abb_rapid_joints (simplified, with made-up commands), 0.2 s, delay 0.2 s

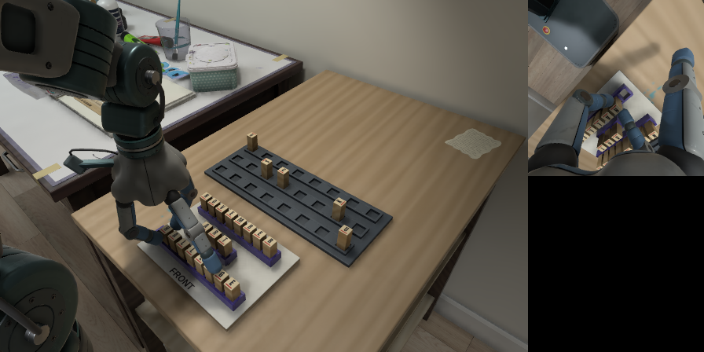R joints 38 -62 -6 138 0 49 24, 415 -3 54, 0 0 -100, 100 0 0, 18, tips 0 -19 157, 115 0 146, 0 18 157, -116 0 144. Torso joints 459. Base. Camera 236 -398 499, 54 53 -65, 68 -73 -3
MoveAbsJ [38.2,-62.3,-6.4,137.7,0.2,48.7,23.8], v10, fine, tool0;
g_MoveTo 17.7;
Set_thumb [0.0,-18.9,157.5];
Set_index [115.2,0.0,145.8];
Set_middle [0.0,17.8,157.4];
Set_ring [-115.8,0.0,144.3];
Set_torso [458.8];
Set_base [0.0,0.0,0.0];

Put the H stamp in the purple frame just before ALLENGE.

MoveAbsJ [38.3,-62.3,-6.9,137.4,0.1,49.5,23.8], v20, fine, tool0;
g_MoveTo 19.5;
Set_thumb [0.0,-19.2,157.5];
Set_index [115.3,0.0,144.7];
Set_middle [0.0,18.4,157.4];
Set_ring [-114.1,0.0,146.0];
Set_base [0.1,0.0,0.0];
